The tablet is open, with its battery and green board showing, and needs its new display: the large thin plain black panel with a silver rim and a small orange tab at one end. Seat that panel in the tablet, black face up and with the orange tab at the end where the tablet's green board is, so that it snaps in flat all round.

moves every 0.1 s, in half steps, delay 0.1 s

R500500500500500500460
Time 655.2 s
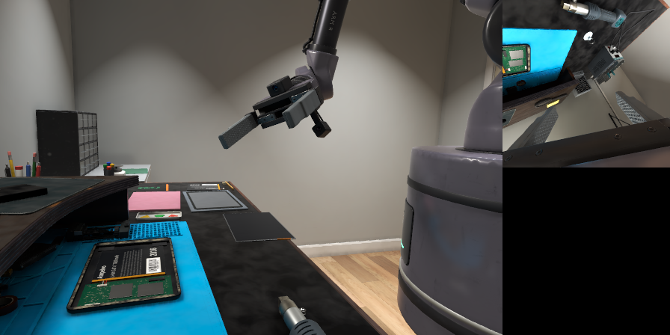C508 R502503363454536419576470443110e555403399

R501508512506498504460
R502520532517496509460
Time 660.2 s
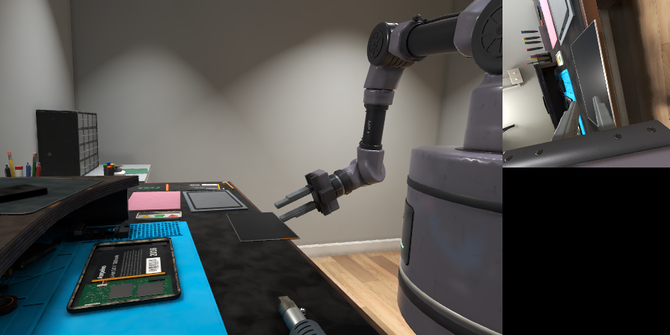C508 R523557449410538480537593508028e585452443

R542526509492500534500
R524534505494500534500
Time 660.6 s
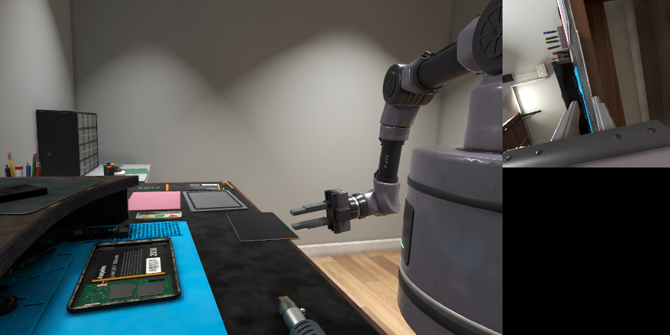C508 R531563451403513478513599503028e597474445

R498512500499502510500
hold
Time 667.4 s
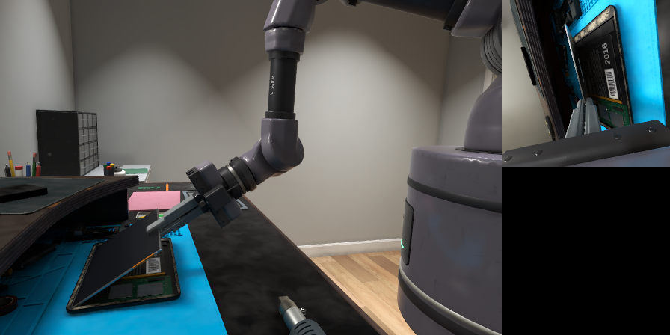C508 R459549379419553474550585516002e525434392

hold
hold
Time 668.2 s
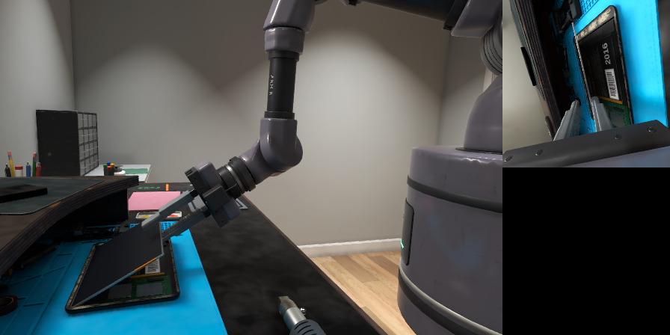C508 R459549379419553474550585516029e525434392

R502506500500500496500
R504518502503500488500
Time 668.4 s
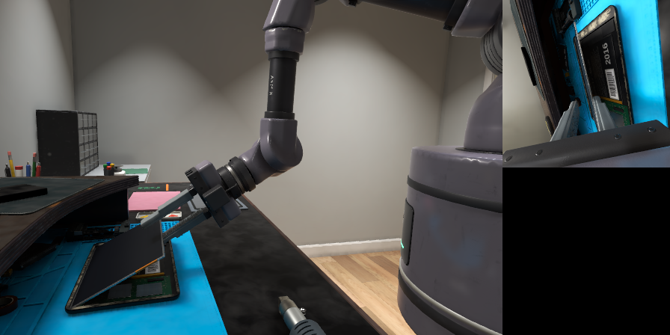C508 R459549379419553474550585516029e525434392

R508528502505500482500
R510534503507500478500
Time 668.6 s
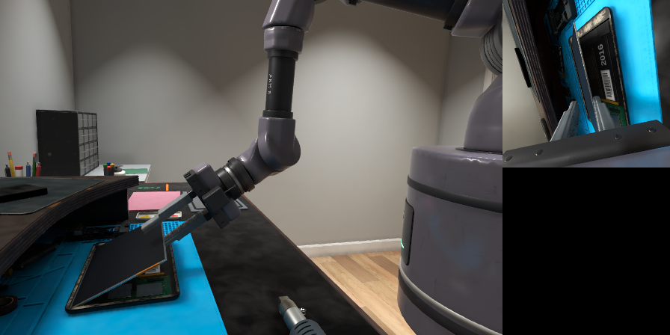C508 R460551379422557475555582517029e525433391

R510534503507500478500
R512528503507500480500
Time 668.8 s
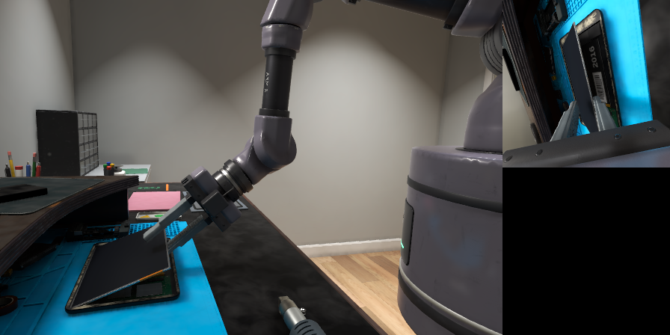C508 R461555380427564477561577520029e525433390

R514518505505502484500
R516510505
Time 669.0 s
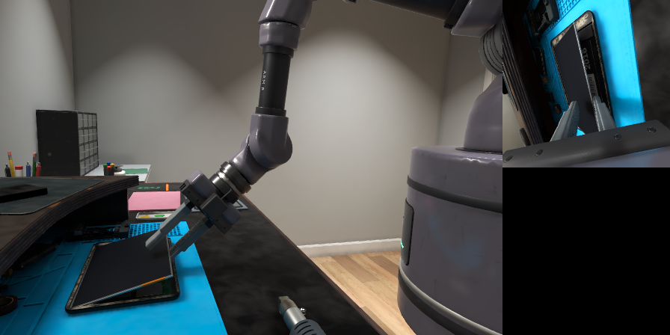C508 R462558380431569478566572521029e524433389

R516504503
R514502503
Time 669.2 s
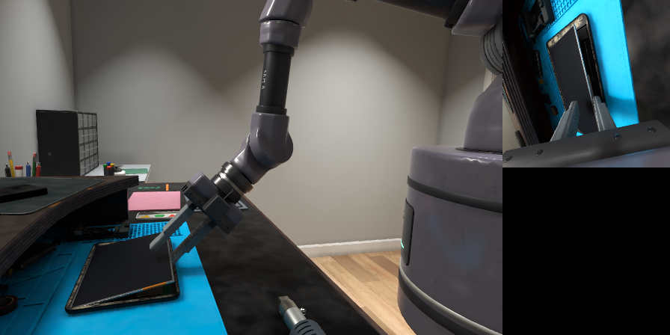C508 R464559381432571479567571521029e524432389

R514500505
R516498505
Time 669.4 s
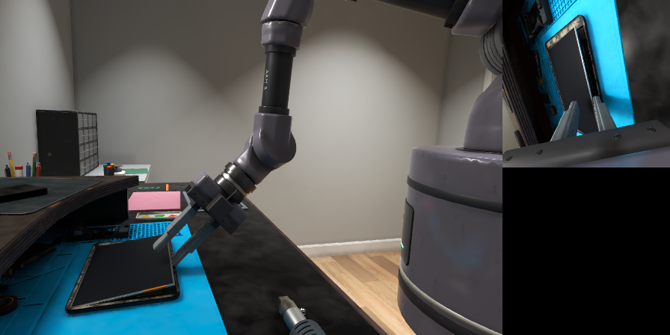C508 R465559381432571479567571521029e525432390

R516494505
R516492505500500502500
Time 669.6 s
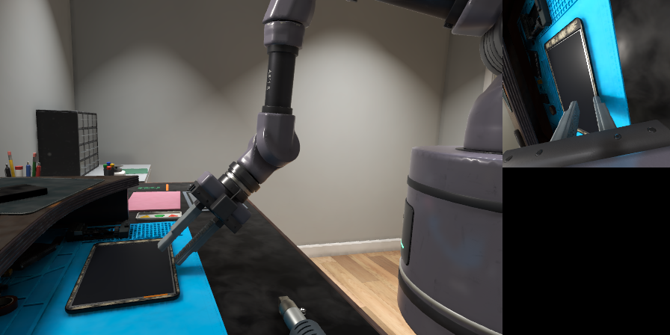C508 R467559382432571479568571521029e525432390

R512492503500498504500
hold
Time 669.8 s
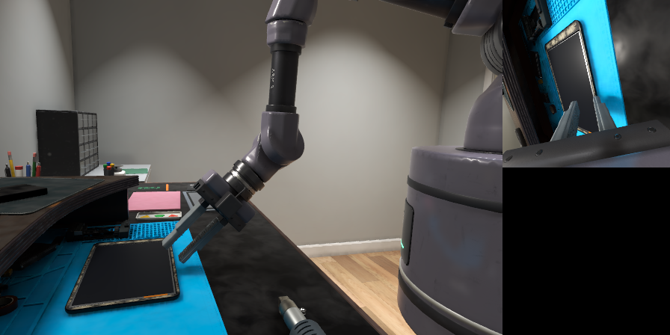C508 R469558382432570479567571521029e526431391

hold
R500500500
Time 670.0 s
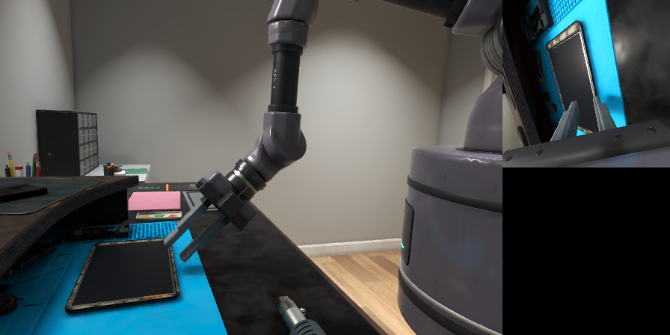C508 R469557382431570478566572522029e526431392

hold
R484498501498500502500
R452494499498500504500
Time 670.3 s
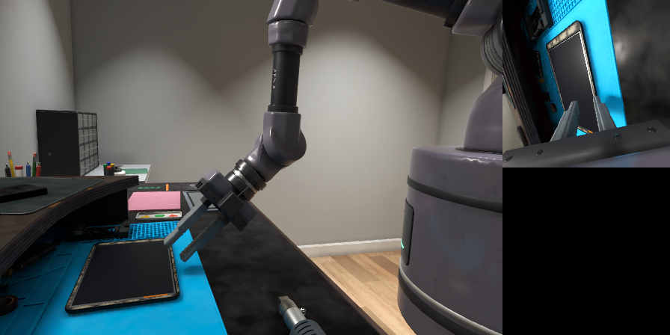C508 R469557382431570478566572522029e526431392

R428492498498500508500
R418492497498500508500
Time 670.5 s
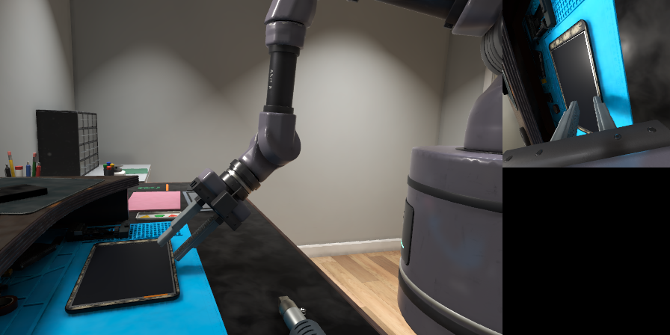C508 R464557382430568478565573521029e526432391

R426502497498502508500
R446518495
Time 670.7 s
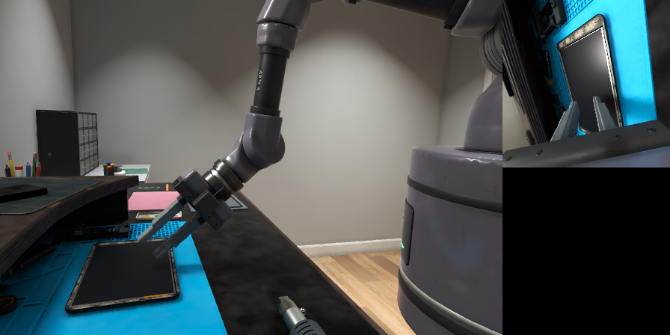C508 R455556382429566477563575520029e524434389

R468524494
R488520497
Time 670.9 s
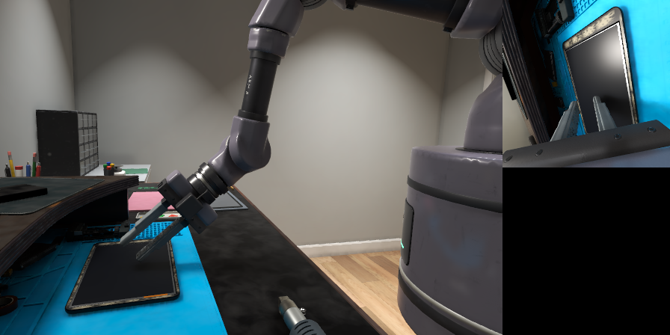C508 R449558381427565477562576519029e522438388

R498512500
R500510500
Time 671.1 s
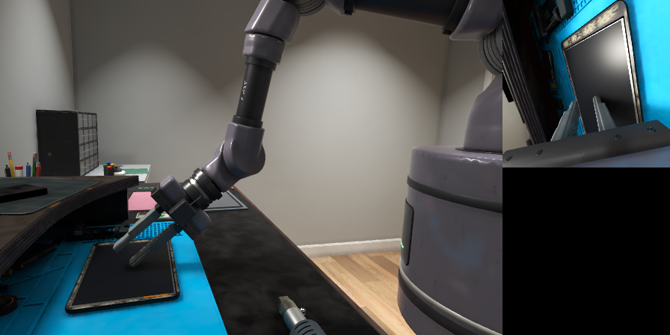C508 R447560381427564477561577519028e521440388

R506494502500500502500
R518470505500500504500
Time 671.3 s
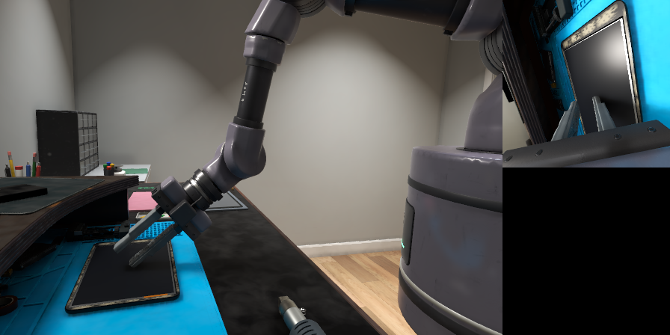C508 R447560381427564477561577519027e521440388

R541448511500500506540
R565442518498500506540
